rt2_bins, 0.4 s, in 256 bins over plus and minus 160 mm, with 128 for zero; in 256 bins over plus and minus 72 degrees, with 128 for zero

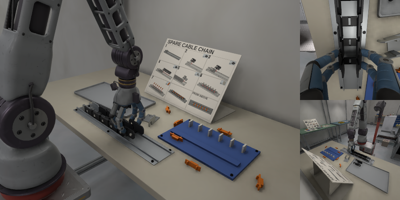R 639 20 890, 0 0 -100, 100 1 0, 50, tips 18 -33 146, 18 33 146, -18 33 146, -18 -33 146. Base. Camera 154 -574 1341, 64 64 -42, 71 -70 3

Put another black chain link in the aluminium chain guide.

0 128 129 120 128 128 128 185 128 128 128 128 128 128 128 128 128 128 128 128 128 128 128
